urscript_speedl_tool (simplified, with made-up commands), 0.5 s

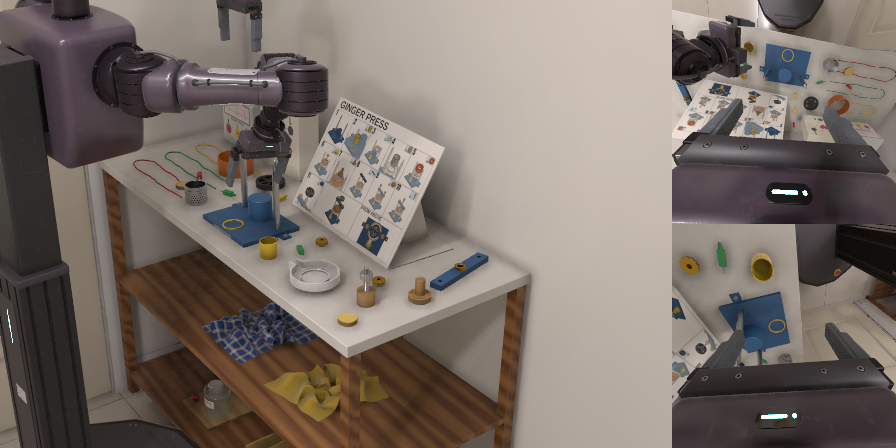R -185 855 1982, -28 94 18, -84 -15 -52, 110. L -215 571 2106, 0 100 0, -65 0 76, 110. Base. Camera 1040, 0 44 90, 100 0 0

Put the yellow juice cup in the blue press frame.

right: speedl(in_tool([0.055, -0.018, 0.042, 0.14, 0.42, -0.48]), a=5)
right: rq_move(0)
left: speedl(in_tool([0.000, 0.000, 0.000, 0.00, 0.00, 0.00]), a=5)
left: rq_move(0)
set_base([0.000, 0.000, 0.000])
